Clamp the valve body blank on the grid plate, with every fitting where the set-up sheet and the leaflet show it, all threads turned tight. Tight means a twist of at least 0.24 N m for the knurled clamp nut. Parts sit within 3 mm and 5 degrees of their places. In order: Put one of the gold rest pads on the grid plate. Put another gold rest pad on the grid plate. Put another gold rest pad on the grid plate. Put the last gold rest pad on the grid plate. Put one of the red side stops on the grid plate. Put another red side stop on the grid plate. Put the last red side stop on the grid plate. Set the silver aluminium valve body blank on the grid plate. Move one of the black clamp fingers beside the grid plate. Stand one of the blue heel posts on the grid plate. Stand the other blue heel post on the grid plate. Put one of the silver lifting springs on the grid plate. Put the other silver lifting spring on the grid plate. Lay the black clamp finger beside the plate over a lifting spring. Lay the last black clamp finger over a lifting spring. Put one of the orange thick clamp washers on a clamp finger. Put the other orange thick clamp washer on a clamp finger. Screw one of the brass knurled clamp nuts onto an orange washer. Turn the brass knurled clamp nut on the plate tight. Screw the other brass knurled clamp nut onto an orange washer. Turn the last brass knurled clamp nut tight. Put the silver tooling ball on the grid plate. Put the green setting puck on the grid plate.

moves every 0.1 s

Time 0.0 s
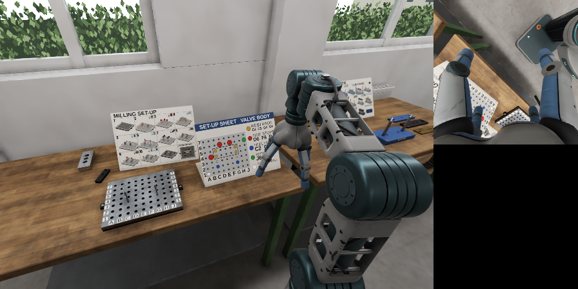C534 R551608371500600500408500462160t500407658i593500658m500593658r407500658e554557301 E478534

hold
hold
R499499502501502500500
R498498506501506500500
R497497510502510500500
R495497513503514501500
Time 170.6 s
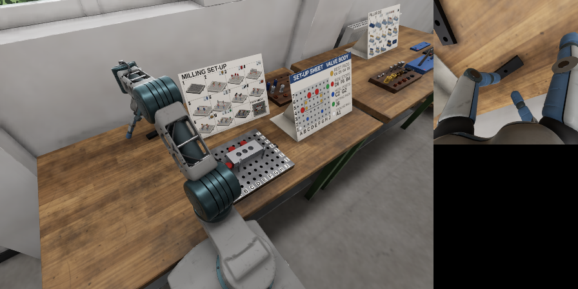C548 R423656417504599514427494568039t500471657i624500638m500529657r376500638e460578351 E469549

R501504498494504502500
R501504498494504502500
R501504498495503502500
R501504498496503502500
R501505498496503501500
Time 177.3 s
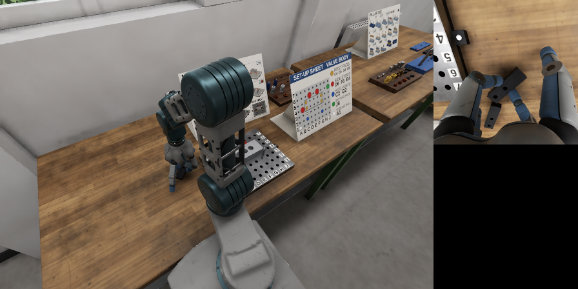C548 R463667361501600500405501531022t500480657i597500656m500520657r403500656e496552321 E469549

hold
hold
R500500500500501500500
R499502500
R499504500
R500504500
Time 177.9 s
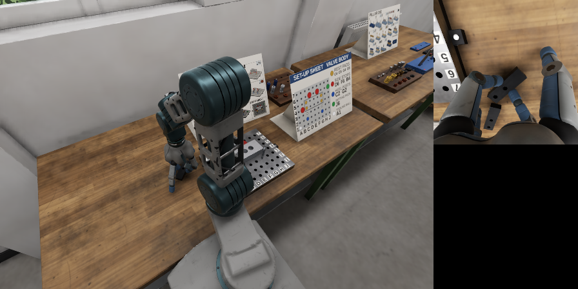C548 R463668361501600500405501531022t500480657i597500656m500520657r403500656e496552321 E469549

R501504499
R501504500
R500504500
R500503500
hold
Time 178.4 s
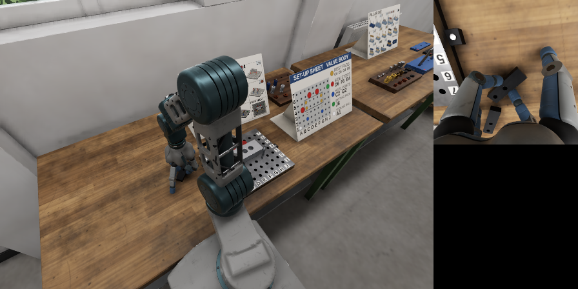C548 R463670361501600500405501531022t500479657i597500656m500520657r403500656e494553323 E469549

hold
R500499500
hold
hold
hold
R500500500t500509496m500486493
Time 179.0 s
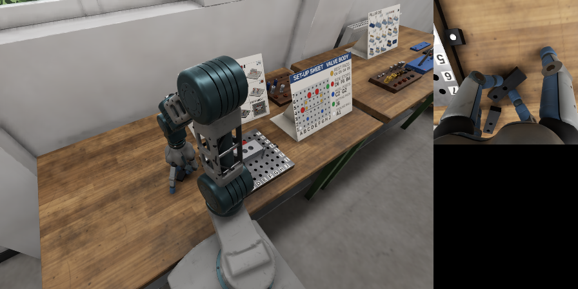C548 R463670361501600500405501531022t500479657i597500656m500520657r403500656e495553323 E469549

R500501500t500501499m500497499
Rt500498500m500502500
Rt500497500m500504500
Rt500495500i505500498m500506500r495500498
Rt500495500i515500491m500507500r485500491
Rt500495500i519500488m500507500r481500488
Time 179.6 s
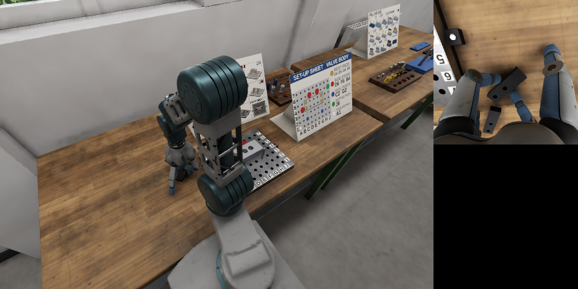C548 R463670361501600500405501531034t500473657i606500651m500526657r394500651e494553323 E469549

Rt500496500i517500488m500506501r483500488
Ri513500490r487500490
Rt500499500i509500493m500501500r491500493
R500498500t500502500i502500498m500499500r498500498
R500492500i498500502m500498500r502500502
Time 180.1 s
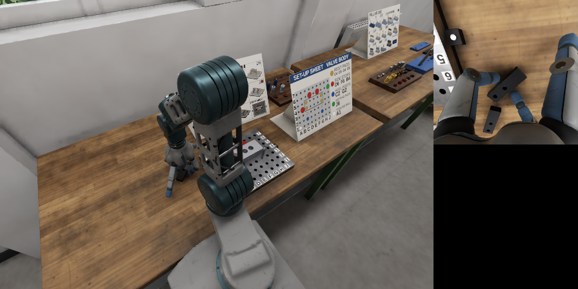C548 R463669361501600500405501531038t500471657i622500640m500528657r378500640e495553323 E469549

R499485498i496500503r504500503
R497482494i503500497m500500501r497500497
R492480487500499499500t500499500m500502500
R487477478499498498500m500502500
R482475470499497497500m500502500
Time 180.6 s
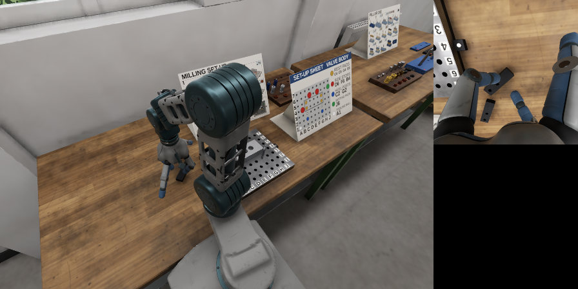C548 R459658354502600500405502530038t500471657i624500638m500528657r376500638e499552314 E469549

R478474463499498497500
R475474459499499497500t500499500
R474475457499502498500
R473476455500504499500
R473478454501504500500
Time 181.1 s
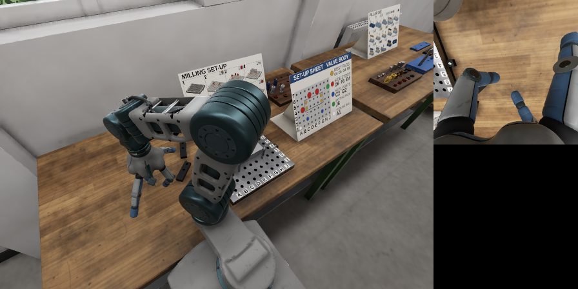C548 R447646334506600500405505531040t500470657i624500638m500529657r376500638e502553302 E469549

R474480453502503501500
R476481453502501501500
R477482452502499501500
R479485451501498501500
R483488451499498502500
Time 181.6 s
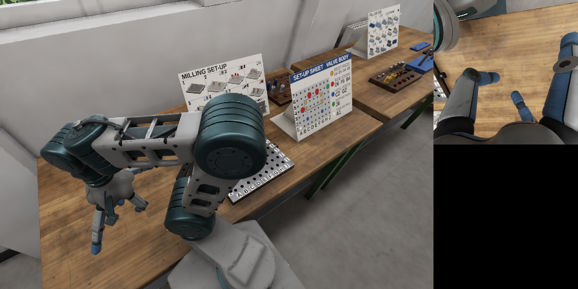C548 R433636306503600504405502533040t500470657i624500638m500529657r376500638e502555297 E469549

R487491455498498502500
R491494461497499501500
R493497468497500501500
R496498475
R498499482498500501500
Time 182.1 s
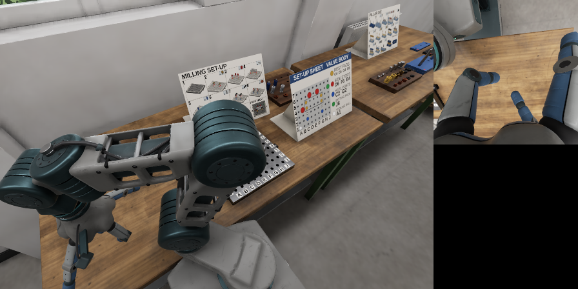C548 R429633288501600502405500532040t500470657i624500638m500529657r376500638e500555294 E469549

R498500489498500501500
hold
hold
hold
hold
hold
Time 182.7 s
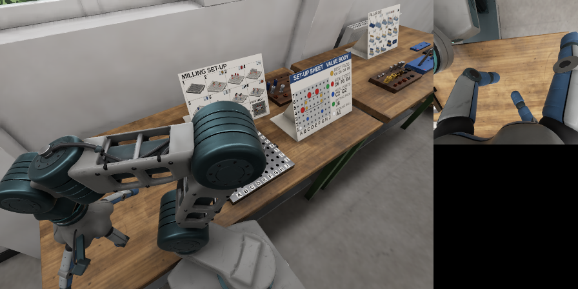C548 R429633286500600500405500532040t500470657i624500638m500529657r376500638e500555293 E469549

B499500497
B496500490
B493500481
B490500472
B487500464
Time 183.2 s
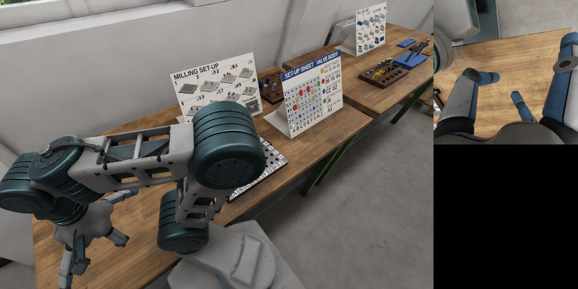C548 R429633286500600500405500532040t500470657i624500638m500529657r376500638e500555293 E469549

B484501457
B481501451
B479501445
B477501440
R500500501 B474502434
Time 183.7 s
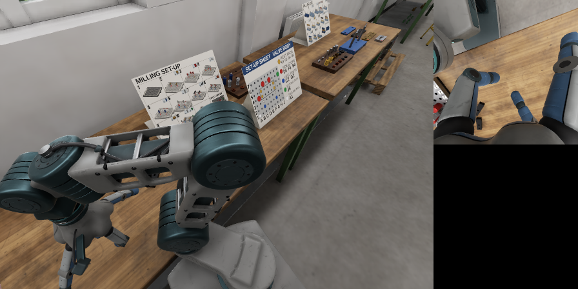C548 R429633286500600500405500532040t500470657i624500638m500529657r376500638e500555293 E469549

B472502429
R501499500 B472502427
B471502425
B470502422
B469502420
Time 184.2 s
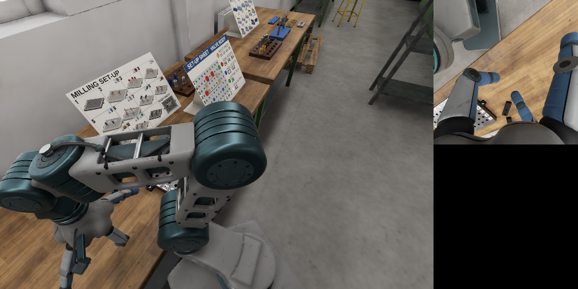C548 R429633286500600500405500532040t500470657i624500638m500529657r376500638e502555292 E469549

B469503420
B470503421
B471502425
B471502428
B472502429
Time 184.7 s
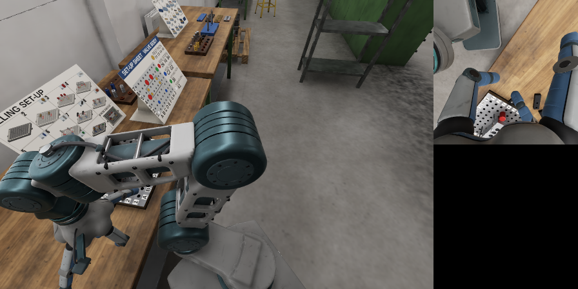C548 R429633286500600500405500532040t500470657i624500638m500529657r376500638e500555293 E469549

B474502432
B476502438
B479502444
B481502450
B483501457
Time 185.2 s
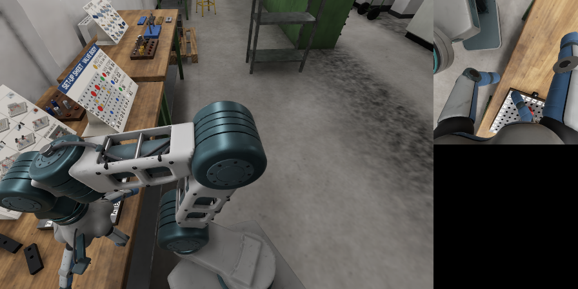C548 R429633286500600500405500532040t500470657i624500638m500529657r376500638e500555293 E469549

B486501465
B489501471
R499500500 B492501478
B495501486
R500500499
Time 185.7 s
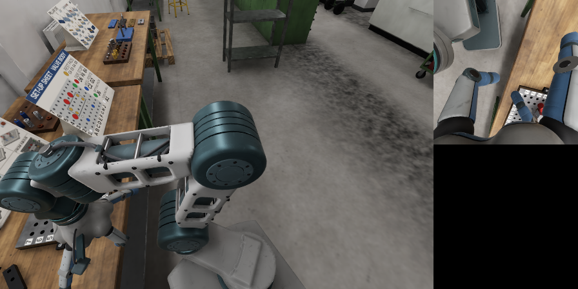C548 R429633286500600500405500532040t500470657i624500638m500529657r376500638e499555293 E469549

B504501497
B511501494
B518501489
B525500483
B532500478
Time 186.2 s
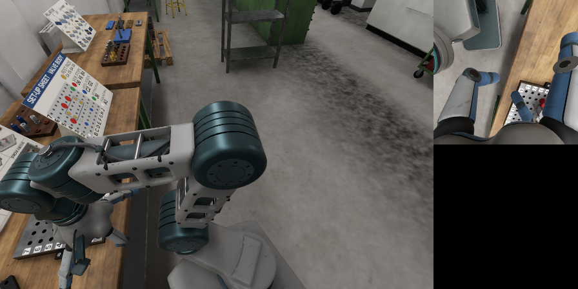C548 R429633286500600500405500532040t500470657i624500638m500529657r376500638e499555293 E469549

B539499476
B545499474
B550499472
R500500501 B555498470
B560498467
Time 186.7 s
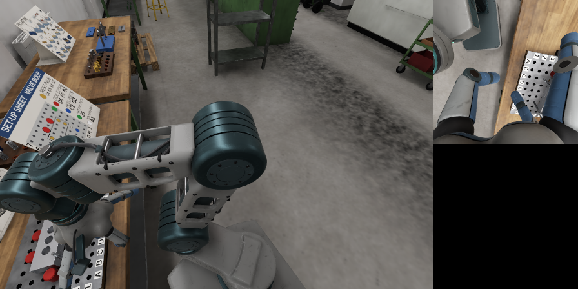C548 R429633286500600500405500532040t500470657i624500638m500529657r376500638e500555293 E469549

B563497467
B566497467
B568497467
B569497468
B569497467
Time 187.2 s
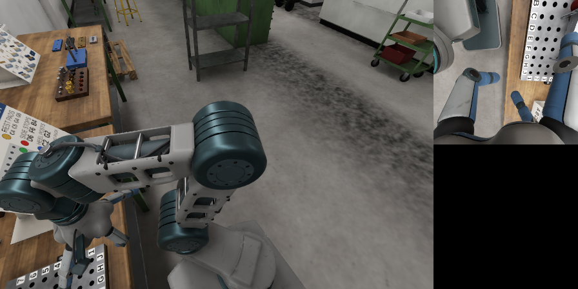C548 R429633286500600500405500532040t500470657i624500638m500529657r376500638e500555293 E469549

B569497469
B568497470
B566497471
B563498473
B560498475
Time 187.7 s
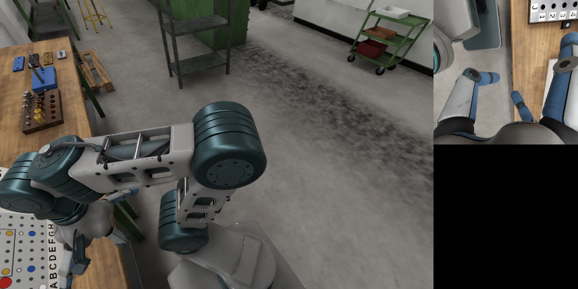C548 R429633286500600500405500532040t500470657i624500638m500529657r376500638e500555293 E469549

B556498476
B550498478
B545498482
B539499484
B532499487
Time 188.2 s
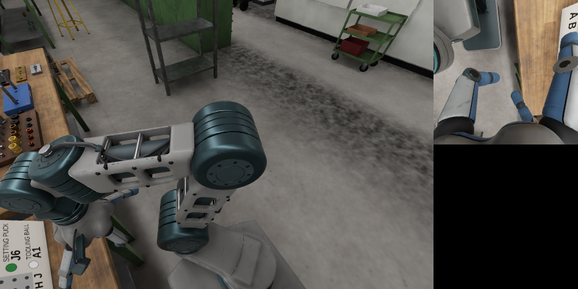C548 R429633286500600500405500532040t500470657i624500638m500529657r376500638e500555293 E469549

B525499490
B518499493
R500500499 B511499496
hold
B501499502
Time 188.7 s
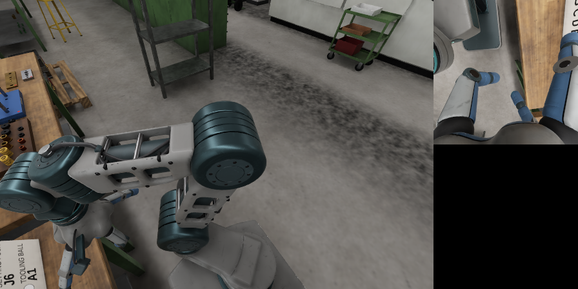C548 R429633286500600500405500532040t500470657i624500638m500529657r376500638e500555293 E469549

B501499508
B503499515
B504499522
B504499529
B505499536
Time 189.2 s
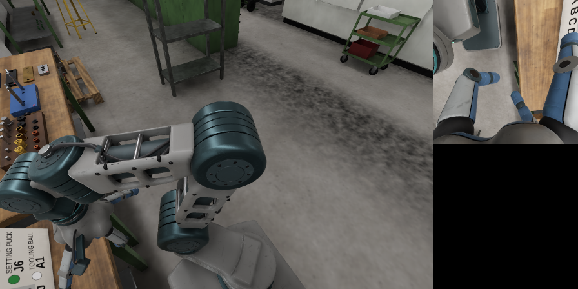C548 R429633286500600500405500532040t500470657i624500638m500529657r376500638e500555293 E469549

B507500541
R500500500 B508500547
B508500552
R500500499 B509500558
B510500563
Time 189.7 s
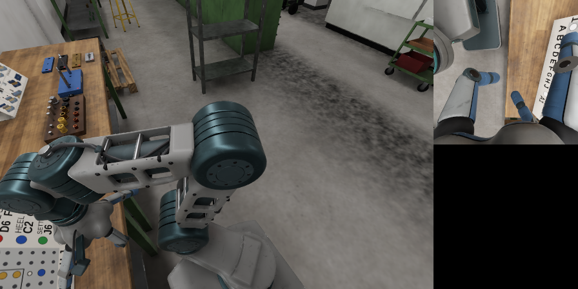C548 R429633286500600500405500532040t500470657i624500638m500529657r376500638e499555293 E469549

B511500568
B512500571
B512500576
R500500500 B513500580
B514500582
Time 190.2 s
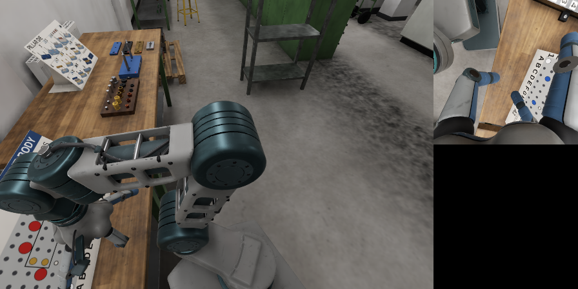C548 R429633285500600500405500532040t500470657i624500638m500529657r376500638e499555293 E469549

B514500585
B514501587
B514501588
B514501588
B514501588
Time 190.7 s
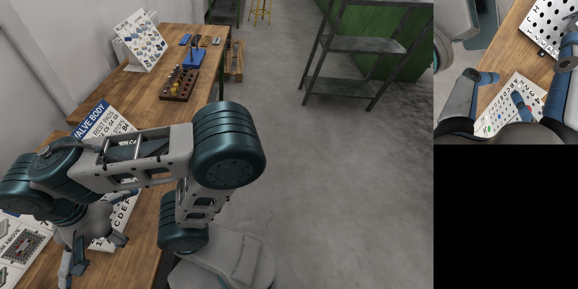C548 R429633285500600500405500532040t500470657i624500638m500529657r376500638e499555293 E469549

B514501588
B514501587
B514501585
B514501583
B513501581
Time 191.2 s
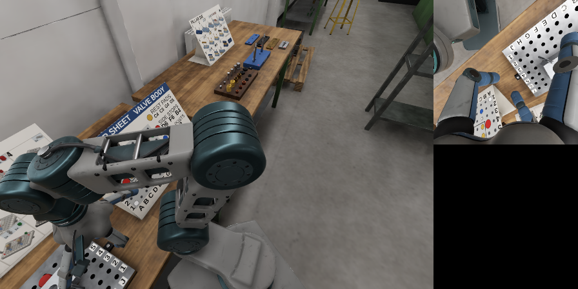C548 R429633285500600500405500532040t500470657i624500638m500529657r376500638e499555293 E469549

B513501578
B512501574
B511501570
B511501565
B510500560
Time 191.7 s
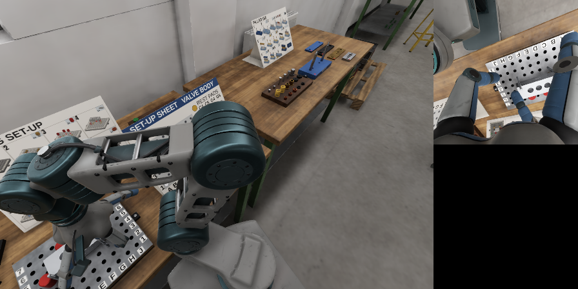C548 R429633285500600500405500532040t500470657i624500638m500529657r376500638e499555293 E469549

B509500555
B509500549
B508500544
B506500538
B505500532
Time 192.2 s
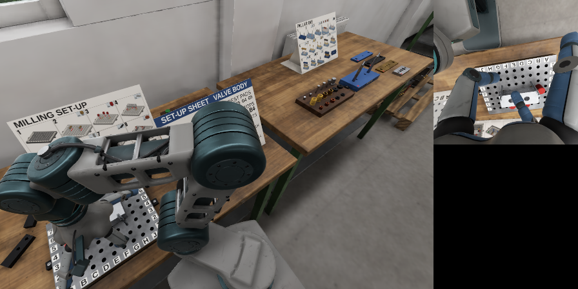C548 R429633285500600500405500532040t500470657i624500638m500529657r376500638e500555293 E469549

B504500525
R500500501 B503500518
R501500501 B503500511
B502500505
R500500501
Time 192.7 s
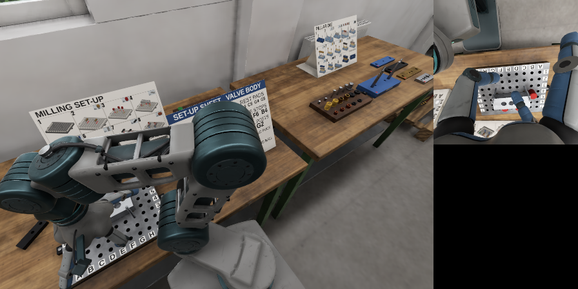C548 R429633286500600500405500532040t500470657i624500638m500529657r376500638e500555293 E469549

hold
hold
hold
B502500500
B510500500
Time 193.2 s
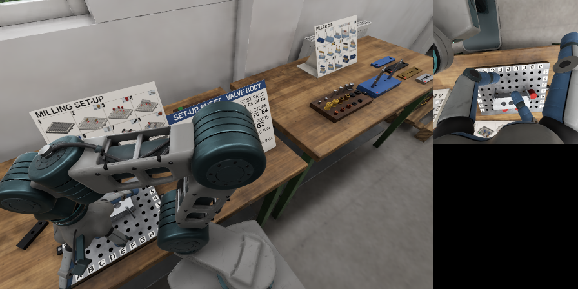C548 R429633286500600500405500532040t500470657i624500638m500529657r376500638e499555293 E469549

B520500501
B523500503
B515500504
hold
hold
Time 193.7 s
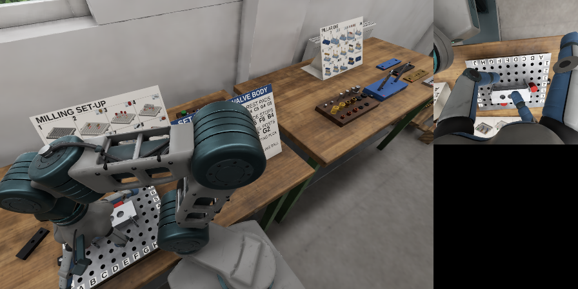C548 R429633285500600500405501532040t500470657i624500638m500529657r376500638e500555292 E469549

hold
hold
hold
hold
hold
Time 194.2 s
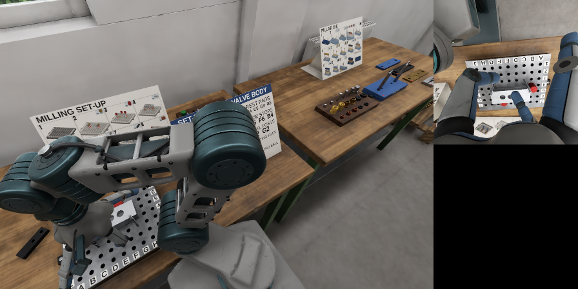C548 R429633286500600500405500532040t500470657i624500638m500529657r376500638e500555293 E469549

hold
hold
E504499
E523497
E554493
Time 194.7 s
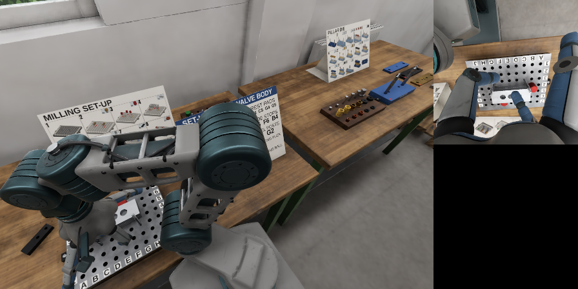C548 R432633289500600500407500537040t500470657i624500638m500529657r376500638e503556293 E472548

E587489
E611487
E621486
E615486
E593489
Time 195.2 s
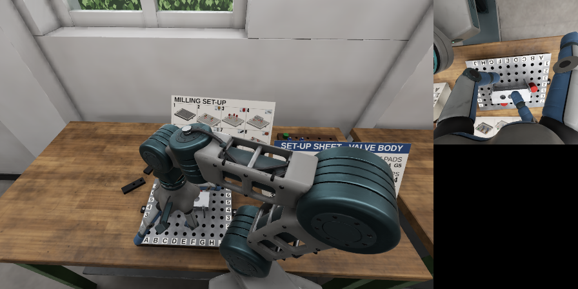C544 R478635314500600500444500583040t500470657i624500638m500529657r376500638e538557277 E506544

E558493
hold
hold
hold
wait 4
Rt500492503i497500503m500508503r503500503
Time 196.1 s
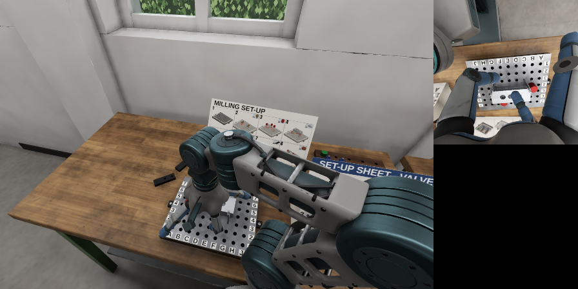C543 R490635316500600500456500590040t500470657i624500638m500529657r376500638e545558271 E514543

Rt500473506i487500510m500528506r513500510
Rt500455504i477500516m500549504r523500516
Rt500452498i474500516m500553498r526500516
Rt500463494i481500510m500539494r519500510
Ri489500505r511500505
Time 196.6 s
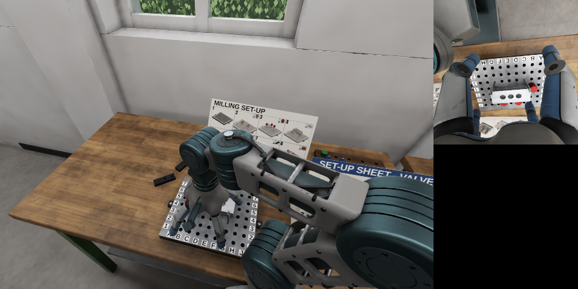C543 R490635316500600500456500590152t500414660i598500655m500585660r402500655e545558271 E514543

hold
hold
R503497505500498500500t500504500i494500501m500496500r506500501
R508493510501496500500t500512500i487500500m500488500r513500500
R514491517501492500500t500512500i488500500m500488500r512500500
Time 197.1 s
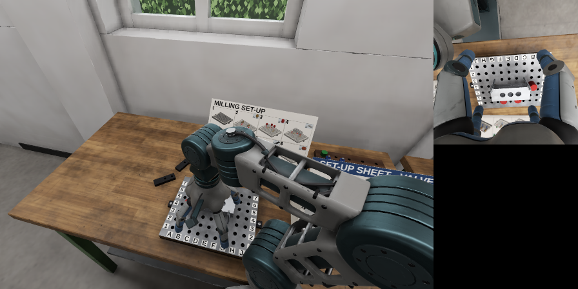C543 R492634318500600500454500589156t500412658i588500658m500588658r412500658e546557271 E514543

R519490524502489500500t500511500i489500500m500489500r511500500
R524489532502487499500t500511500i489500500m500489500r511500500
R528489536503486499500t500511500i488500500m500489500r512500500
R531489538503485499500t500511500i489500500m500489500r511500500
R534488539503485499500t500511500i489500500m500489500r511500500
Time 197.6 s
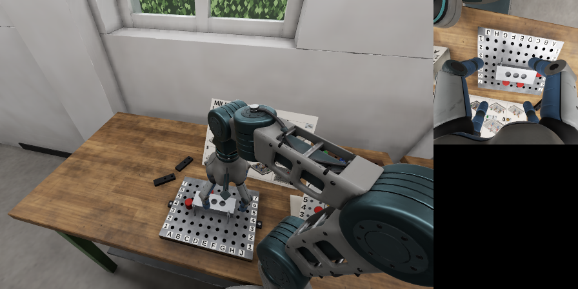C543 R505628335500600504433497574120t500431658i570500658m500570658r430500658e548556275 E514543

R535488538504487499500t500511500i489500500m500489500r511500500
R535489537504488498500t500511500i489500500m500489500r511500500
R537489536503489498500t500512500i489500500m500489500r511500500
R538490535503491498500t500512500i488500500m500489500r512500500
R540490533504493499500t500512500i488500500m500488500r512500500
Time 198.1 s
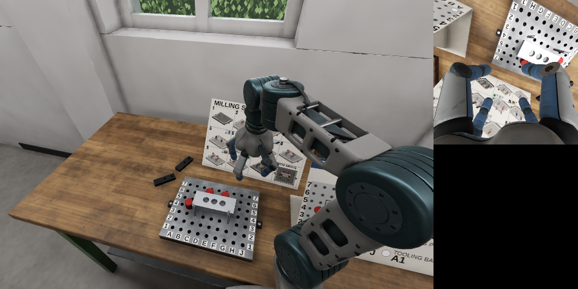C543 R524622355501600509418496558086t500449658i554500658m500554658r446500658e550554282 E514543

R541489531504496499500t500512500i488500500m500487500r512500500
R544489528t500513500i488500500m500487500r513500500
R546490524502502499500t500513500i487500500m500487500r513500500
R548491520503505500500t500513500i487500500m500486500r513500500
R549492517503508500500t500506500i487500500m500487500r513500500
